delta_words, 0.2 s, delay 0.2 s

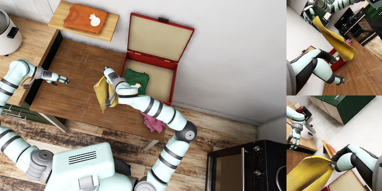R -74 777 414, -24 88 40, -46 -47 76, 0, tips 16 38 102, 17 46 105, 4 45 104. L -331 974 453, 29 96 1, -96 29 -3, 52, tips 12 -7 105, 18 -72 105, 3 -72 105. Base. Camera 2036, 11 92 38, 99 -12 0

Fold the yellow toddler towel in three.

R right 1 near 1 tipaway 0t501523487i500482491m501493496 L right 1 tipaway 0 close 1t500500500i500500500m500500500 B500500500
